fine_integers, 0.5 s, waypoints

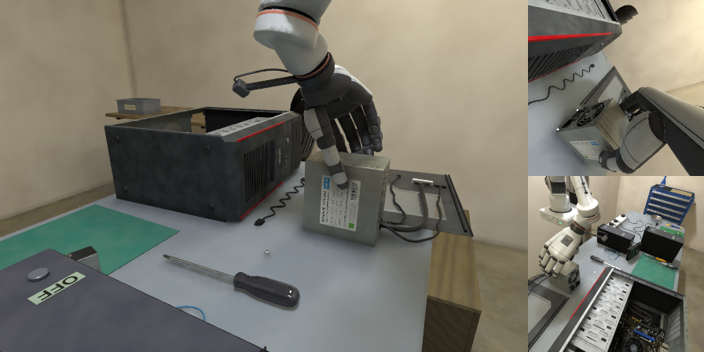R 525 461 129, 4 -37 -93, 99 11 0, 80, tips 23 16 177, 30 118 178, 6 116 178, -18 115 173, -39 115 155. Camera -50 318 314, 82 46 -33, 49 -87 -1
52547,46091,12946,18912,21074,-3652,8014,2303,1557,17692,3021,11768,17822,585,11633,17814,-1754,11497,17284,-3875,11474,15496

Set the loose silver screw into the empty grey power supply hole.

50844,44557,13670,15776,23192,-3003,6514,2277,4526,17286,2977,9954,17660,582,10732,17678,-1754,11161,17225,-3873,11376,15498
